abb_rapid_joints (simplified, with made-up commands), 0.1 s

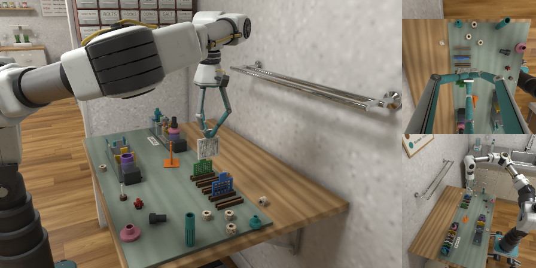R joints 122 52 -106 89 -75 94 65, 565 -259 1005, 1 0 -100, -87 50 -1, 2, tips 0 -6 198, 4 2 199, -11 6 199. Torso joints 269. Base. Camera 185 -972 1332, 41 83 -38, 90 -44 0
MoveAbsJ [122.2,51.9,-106.5,89.0,-75.1,94.5,65.3], v10, fine, tool0;
g_MoveTo 2.1;
Set_thumb [0.0,-6.0,198.3];
Set_index [4.0,1.9,198.8];
Set_middle [-10.5,5.7,198.9];
Set_torso [268.6];
Set_base [0.0,0.0,0.0];

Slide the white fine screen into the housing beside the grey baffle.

MoveAbsJ [122.3,48.2,-104.8,96.1,-72.9,93.3,76.1], v400, fine, tool0;
g_MoveTo 0.0;
Set_thumb [0.0,1.2,195.6];
Set_index [-6.4,-4.0,193.9];
Set_middle [0.7,-0.4,194.5];
Set_base [-0.1,0.1,0.0];
